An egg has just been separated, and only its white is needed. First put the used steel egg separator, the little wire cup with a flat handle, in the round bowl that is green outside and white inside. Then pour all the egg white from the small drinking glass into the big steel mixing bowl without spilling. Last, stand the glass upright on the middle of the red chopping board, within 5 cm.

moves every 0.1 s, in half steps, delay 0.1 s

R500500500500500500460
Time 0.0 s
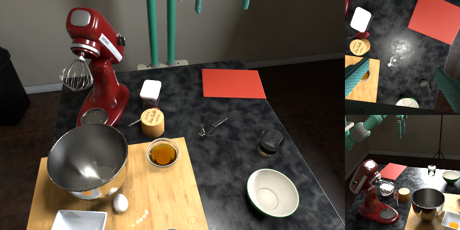C549 R536579415500600500599500517128e459550456

R499502506498504500460
R500508500498510500460
R505518495496522503460e501506496
R507528492493536506475e501504496
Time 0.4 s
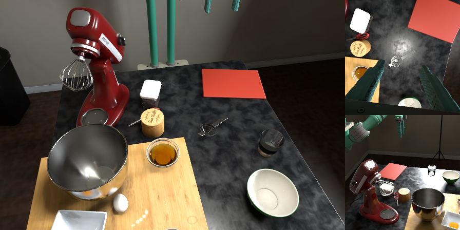C549 R535581416499600498600501508048e458550457

R511540492489550506500
R511550492485562505500e500498502
R512558491483570506500e504512491
R511562492482574504500e509516484
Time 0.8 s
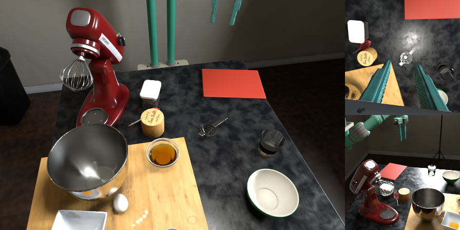C549 R538591414492599490594504465046e459551456

R513562493480574502500e511504492
R511562494476574501500e513516483
R513560493475574499500e517516482
R512560491475574497500e520502490
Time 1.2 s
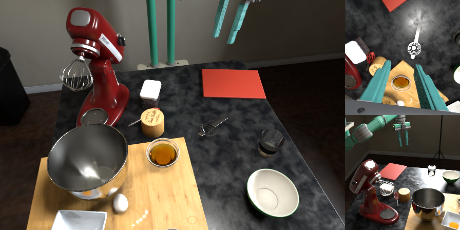C549 R540605412482597481561496421046e462554453

R511560492473574496500e524488497
R511562492470572494500e525510484
R513560493468572492500e527528472
R513560493465570491500e532522475
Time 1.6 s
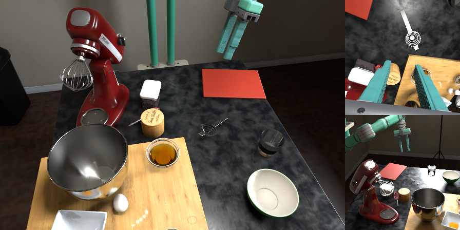C549 R543618411473592473512475404046e467555449

R513560493463570489500
R512560491463568487500
R512558491462566485500
R513558493460566484500
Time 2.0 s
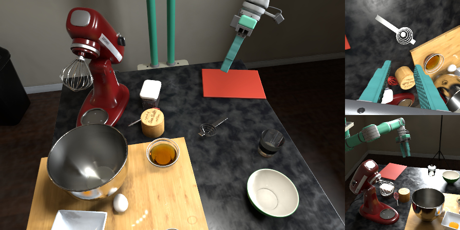C549 R545631409464586464463451421046e476557445

R513560493457564482500
R513560493457562480500e544530475
R511558494455562479500e546538474
R513560493452560477500e553526479
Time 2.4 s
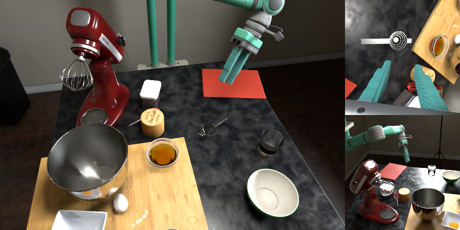C549 R548644408456578456428440465046e486562440

R515560493452558475500e558524482
R513558493452556475500
R512558491450554474500
R513558493447552472500e560538483
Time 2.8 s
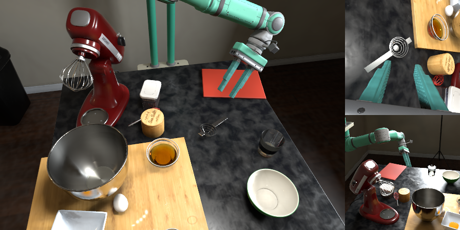C549 R551656406449569449415451519046e498570435

R513558493447550472500e565528490
R513556495449548472500e563534491
R511550494454542475500e560524496
R509540496461532478500e551522498
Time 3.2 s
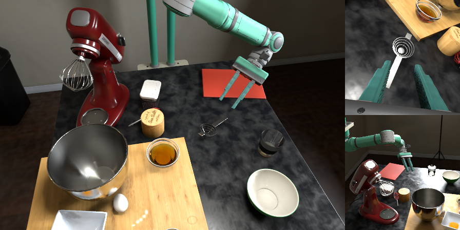C549 R553669404442560444423483561046e512577433

R507528496470522484500e532524497
R502520500481516490500
R502510502491508494500
hold
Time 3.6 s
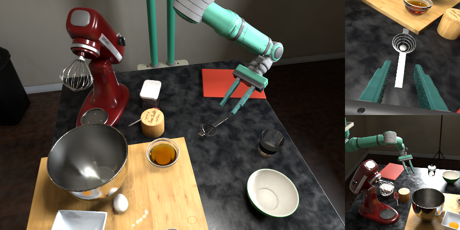C549 R554673404440555442431500572046e517581433

hold
hold
hold
R494502493502500500500
R489508488502500498500
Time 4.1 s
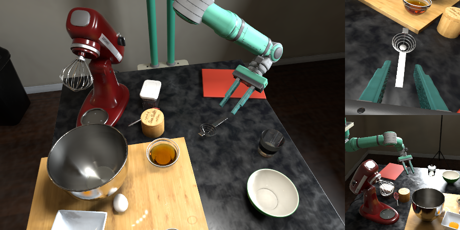C549 R554673404440556442430500572046e516581432

R479516478504500497500
R472524471504500497500
R466528466504500497500
R466530466
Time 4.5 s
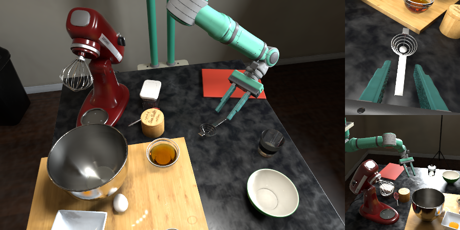C549 R548678398441558444431500572046e510582432

R472528471502498498500
R479522478
R487514488
R492508493
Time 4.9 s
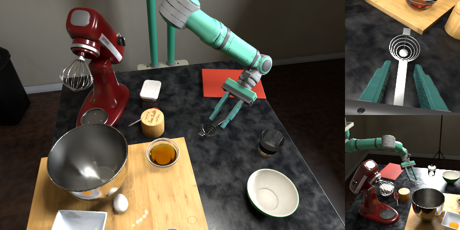C549 R543683393442559444430500571046e505584431

R497502496
hold
hold
R500500500500500500464
hold
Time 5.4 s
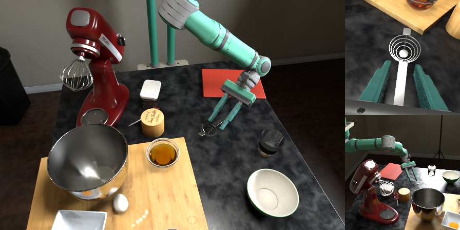C549 R543683393442559444430500571046e505585431

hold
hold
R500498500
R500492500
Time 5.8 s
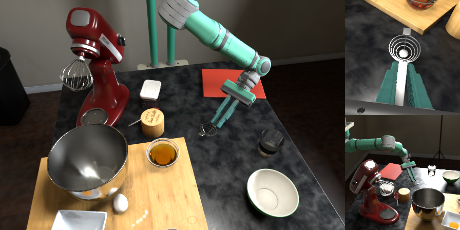C549 R543683393442559444430500571017e505585431

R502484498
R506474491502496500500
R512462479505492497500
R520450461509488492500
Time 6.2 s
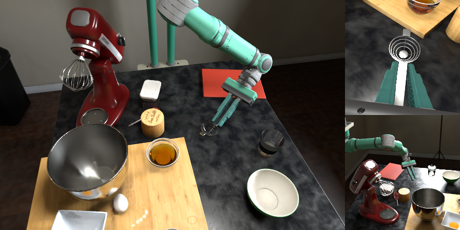C549 R544678391445561443428499569018e503580432

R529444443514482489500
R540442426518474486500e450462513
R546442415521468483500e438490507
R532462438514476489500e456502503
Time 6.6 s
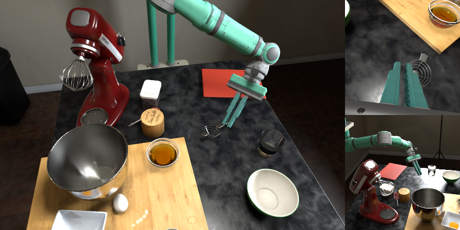C549 R552665376461572443417499556009e494574434

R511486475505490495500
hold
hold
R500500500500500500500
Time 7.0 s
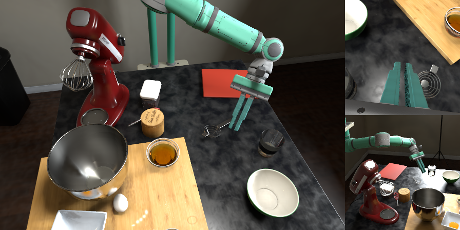C549 R553664373465575443415499552009e491574435

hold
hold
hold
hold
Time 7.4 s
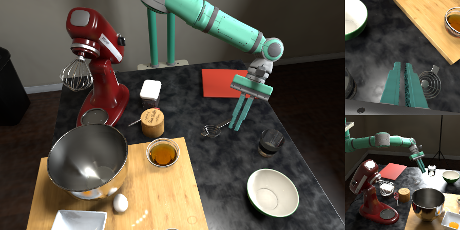C549 R553664373465575444415499552009e491574435

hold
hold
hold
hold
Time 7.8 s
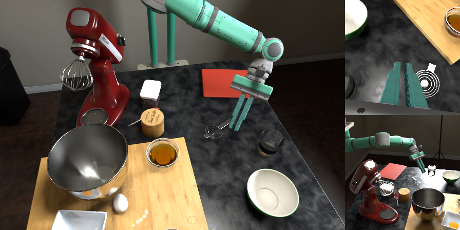C549 R553664373465575444415499552009e491574435

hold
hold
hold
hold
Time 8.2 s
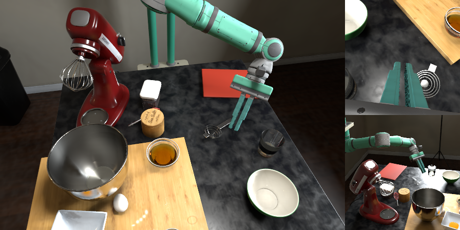C549 R553664373465575444415499552009e491574435

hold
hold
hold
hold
